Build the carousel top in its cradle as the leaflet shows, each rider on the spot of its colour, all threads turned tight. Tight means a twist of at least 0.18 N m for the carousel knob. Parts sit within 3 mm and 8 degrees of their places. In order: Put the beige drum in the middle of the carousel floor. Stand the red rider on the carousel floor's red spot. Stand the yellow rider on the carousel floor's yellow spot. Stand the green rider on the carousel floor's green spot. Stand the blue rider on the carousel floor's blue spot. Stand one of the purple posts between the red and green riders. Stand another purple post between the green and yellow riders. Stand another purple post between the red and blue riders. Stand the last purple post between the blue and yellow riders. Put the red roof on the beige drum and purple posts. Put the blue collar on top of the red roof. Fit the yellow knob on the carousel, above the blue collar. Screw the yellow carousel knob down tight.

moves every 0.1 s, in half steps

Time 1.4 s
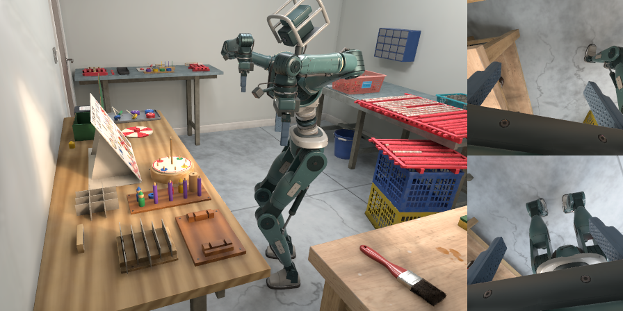C523 R513588652500600500499500600110e496553723 L538589494500600500498500600110e597540540

hold
B501501501
B504504504
B508509509
B513514513
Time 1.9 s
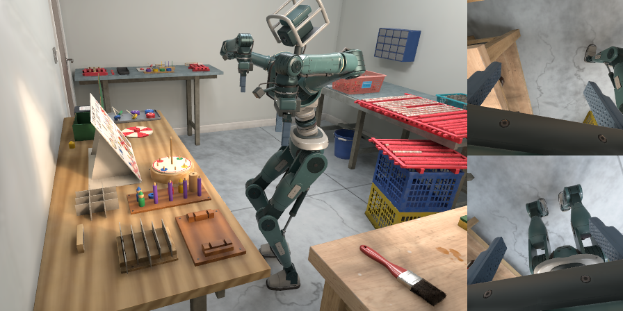C523 R511588650500600499498501600110e494553720 L538589493500600500497500600110e597540538

B517518517
B521522521
B524525525
B527529528
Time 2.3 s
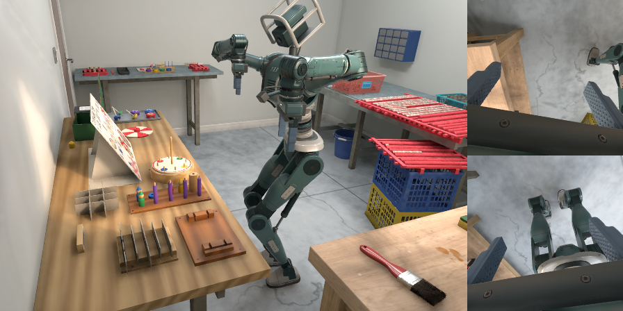C523 R504588637500600500492500600110e483553706 L540589481500600500491500600110e596540530

B530532532
B532535534
B534537536
B536539538
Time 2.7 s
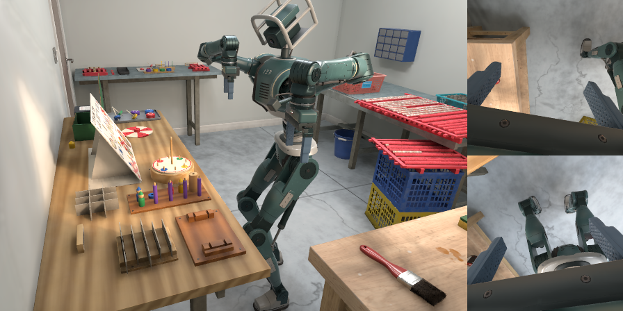C523 R494588614500600500482500598110e466553681 L545589463500600500481500598110e596540517

B537540539
B537541539
B537541539
B536540539
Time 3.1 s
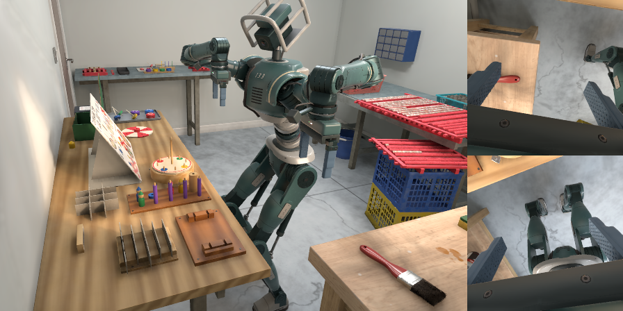C523 R485588586500600500471500596110e450553650 L553589442500600500470500595110e598540502

B535539538
B534537536
B532535534
B530533532
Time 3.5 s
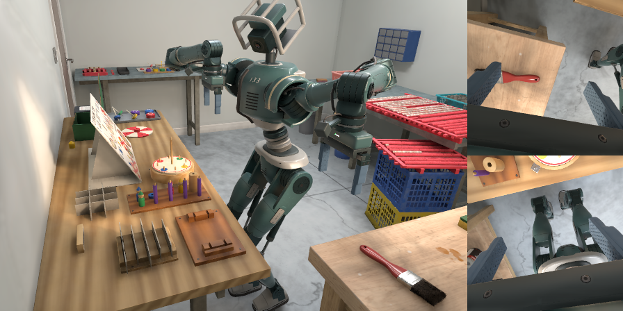C523 R480588560500600500461500592110e438553619 L563589423500600500460500592110e601540488

B528530529
B525526526
B521522522
B518519518
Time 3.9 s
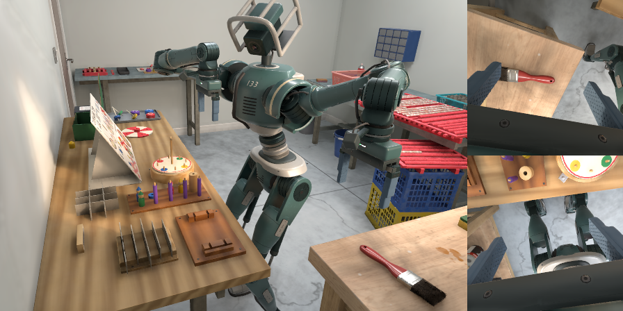C523 R478588540500600500454500589110e432553596 L572589411500600500453500588110e604540478

B514515514
B510510510
B505505506
hold
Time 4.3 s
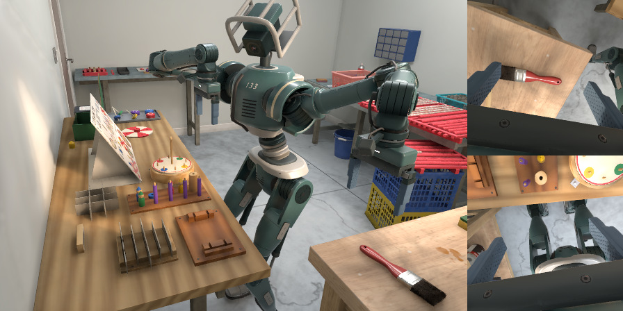C523 R478588532500600500451500587110e429553586 L575589406500600500450500587110e606540474

hold
hold
hold
R494518497500506500460e497494508
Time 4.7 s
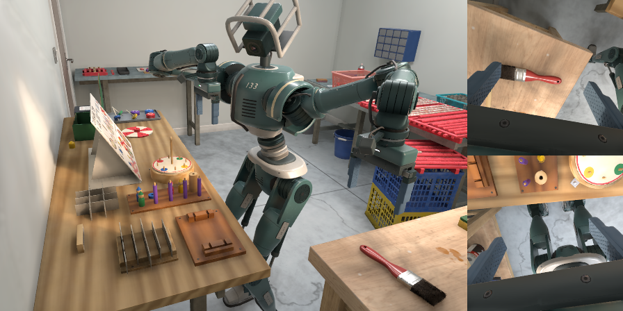C523 R478588532500600500451500587110e429553587 L576589406500600500450500587110e606540474

R488540495500514500460e496492513
R482562491500520500460e492510511
R478578489500526500460e489530506
R475590486500530500463e487540505
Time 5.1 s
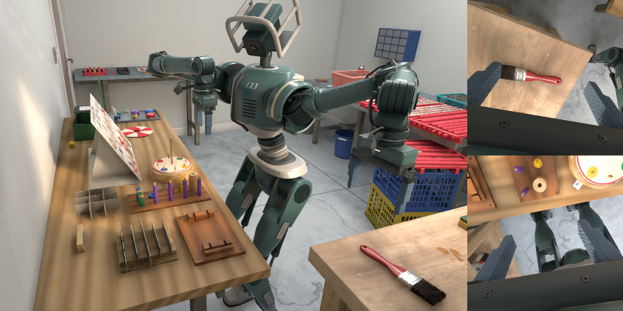C523 R474600530500600500464500593078e428555588 L576589406500600500450500587110e606540474

R473592487500532500500
R473592487500532500500
R473592487500532500500
R477590487500530500500
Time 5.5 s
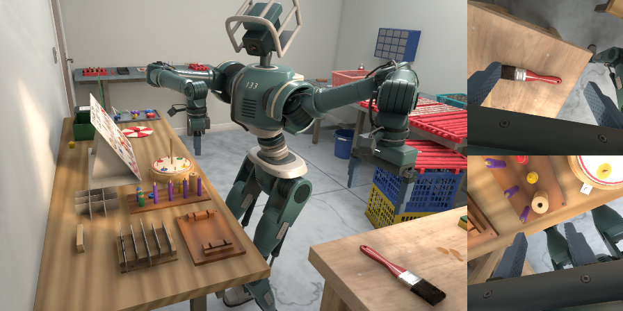C523 R469620528500600501486500599050e426564589 L576589406500600500450500587110e606540474

R482586487498528501500
R489570492498522501500
R496548497500516500500
R500524500
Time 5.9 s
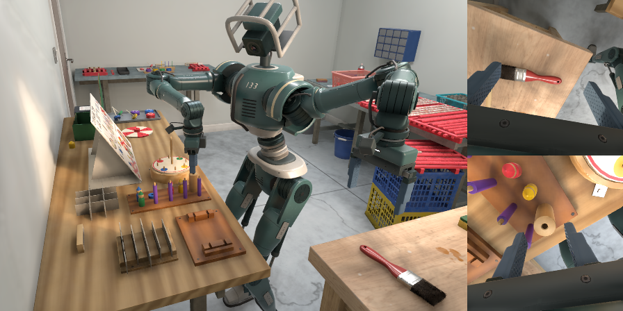C523 R466634526500600500503500600050e425572588 L576589406500600500450500587110e606540474

hold
hold
hold
hold
R497518499498502501500
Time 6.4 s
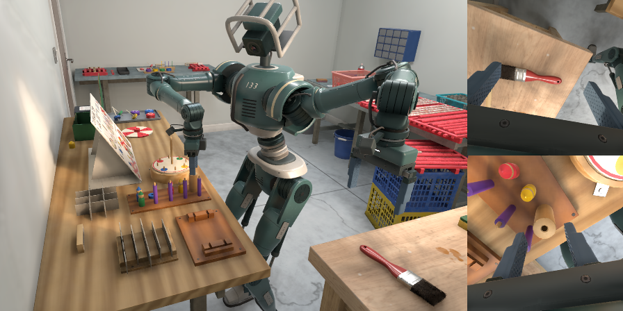C523 R466635526500600500504500600050e425573588 L576589406500600500450500587110e606540474

R495536498
R497544499
R500536500500500500460
R502522499500500500460
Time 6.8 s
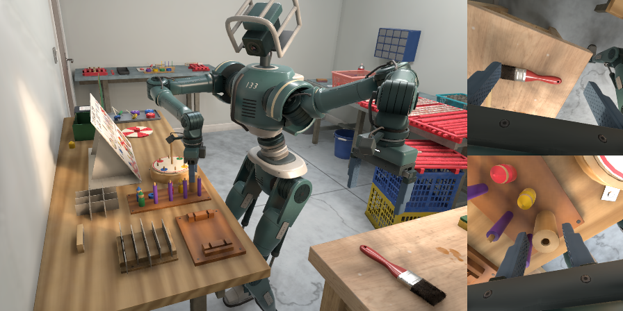C523 R465644526500600500505500600041e425577588 L576589406500600500450500587110e606540474

R500510500500500500460
R500502500500500500464
hold
hold
R499498503
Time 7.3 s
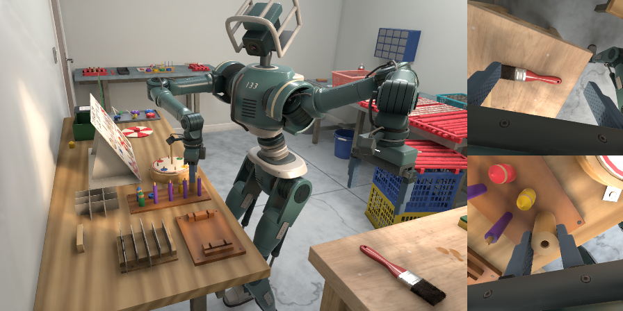C523 R465644525500600500505500600031e426577588 L576589406500600500450500587110e606540474

R495480507
R489456517
R477432534
R469418548
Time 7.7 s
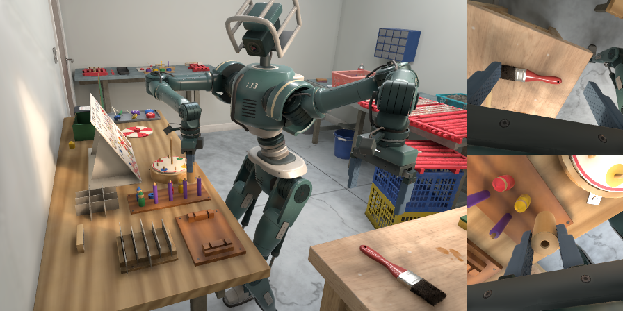C523 R462634531500600499505501600031e423573593 L576589406500600500450500587110e606540474

R463412555
R463410558
R462412561
R460416562
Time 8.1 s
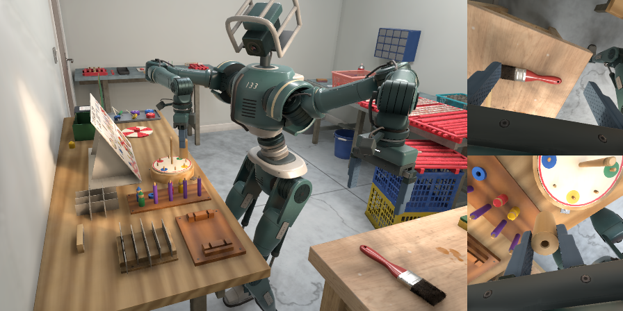C523 R454615543500600499505501600031e420563608 L576589406500600500450500587110e606540474

R456420566
R452430568e504470586
R451448566e507482582
R455466560e508494572
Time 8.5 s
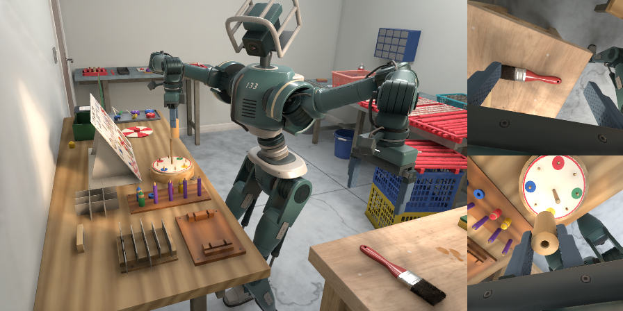C523 R445602557500600499505501600031e421558626 L576589406500600500450500587110e606540474

R467490544e506504551
R480508526e503508532
R492512511
hold
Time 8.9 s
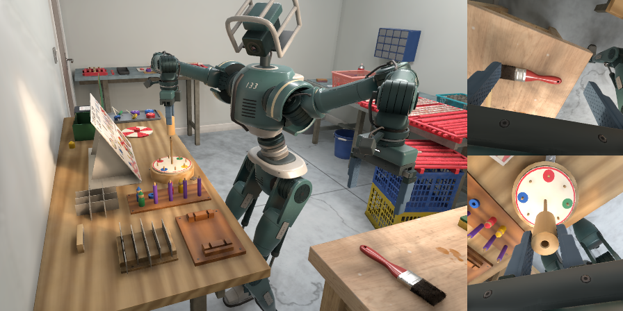C523 R441602562500600499505501600031e422559634 L576589406500600500450500587110e606540474

R500502500
hold
hold
R500504500
R500508500
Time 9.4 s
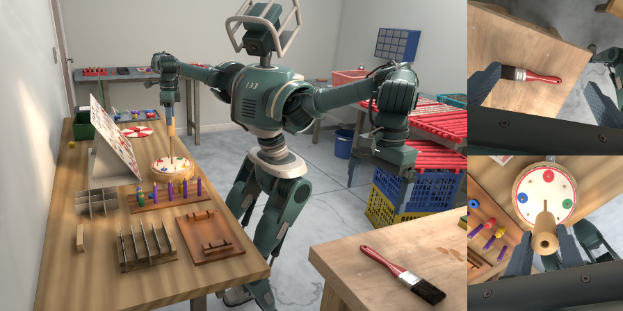C523 R441603562500600499505501600031e421559634 L576589406500600500450500587110e606540474

R498510501
R498508501
R500508500
R500510500
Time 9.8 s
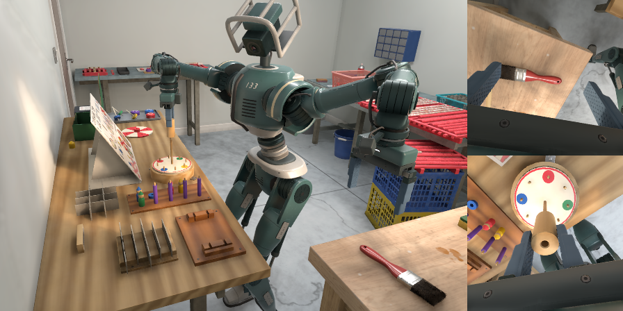C523 R441605562500600499505501600031e421560634 L576589406500600500450500587110e606540474

R500510500
R500510500
hold
hold
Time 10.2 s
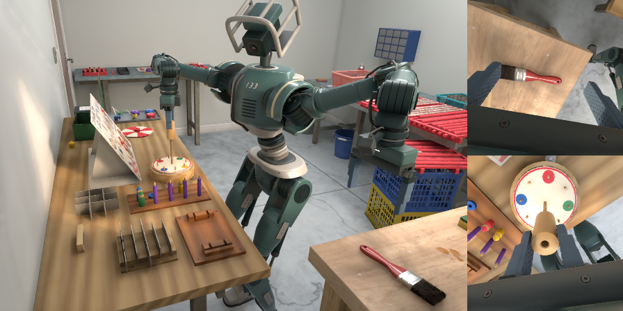C523 R441607562500600499505501600031e421561634 L576589406500600500450500587110e606540474

hold
R500520500
R500540500
R500558500
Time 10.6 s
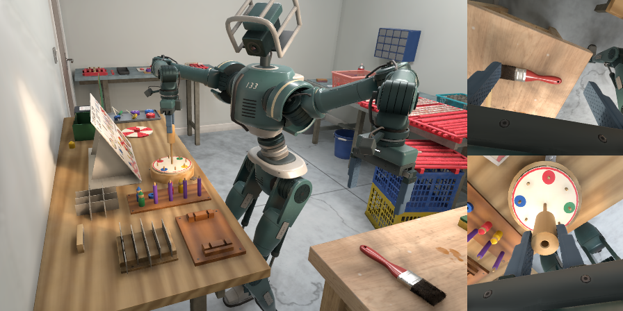C523 R440612562500600500505500600031e421563634 L576589406500600500450500587110e606540474

R502564499498500501500
R503568501
R503566501
R500558500
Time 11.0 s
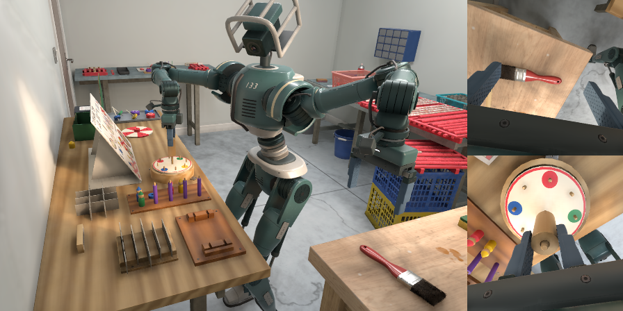C523 R441626562499600499505501600031e420570635 L576589406500600500450500587110e606540474

R500548500e499520498
R500534500e499510503
R500522500e499508503
R500516500e499506503
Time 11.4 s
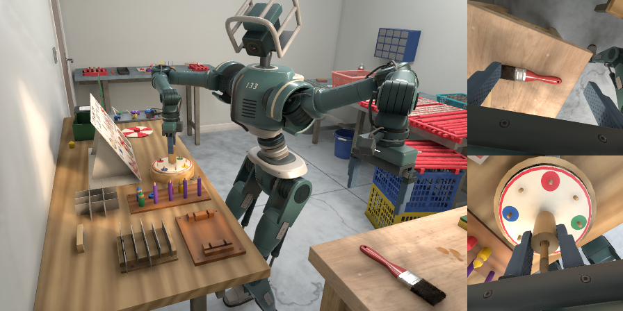C523 R441633562499600499505501600031e420573635 L576589406500600500450500587110e606540474

R500514500
R500510500
hold
hold
R500500500499500498517
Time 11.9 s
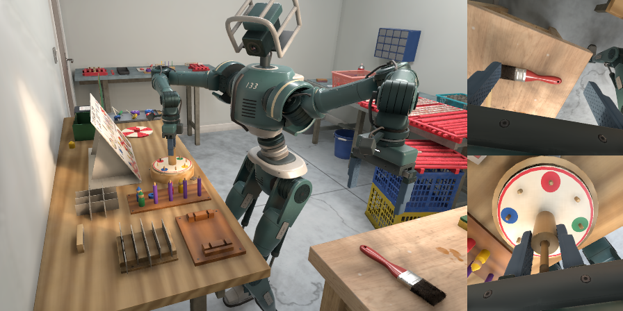C523 R440635562499600499505501600031e420574634 L576589406500600500450500587110e606540474

hold
R500500500500500500500
hold
R502496499
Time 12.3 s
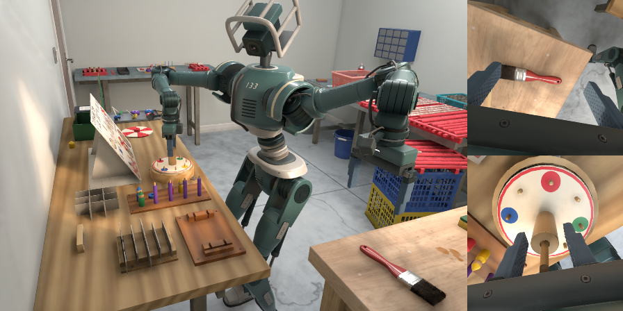C523 R440635562500600499505501600048e420574635 L576589406500600500450500587110e606540474

R500478500500496500500
R500456500500490500487
R499430498500480500500
R499414498500472500500
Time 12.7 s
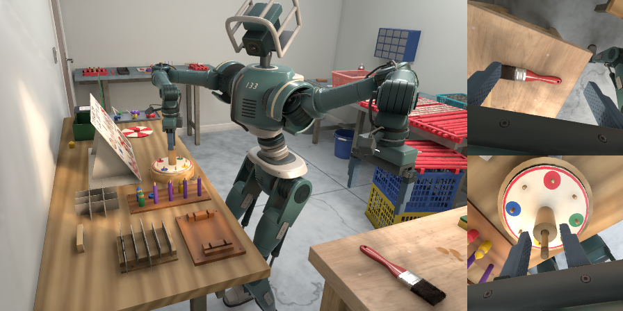C523 R441626562500600499498501600035e420570635 L576589406500600500450500587110e606540474

R499420494500472500500
R502438487500476500500
R509462466502478499500
R513482443502476499500e494480433
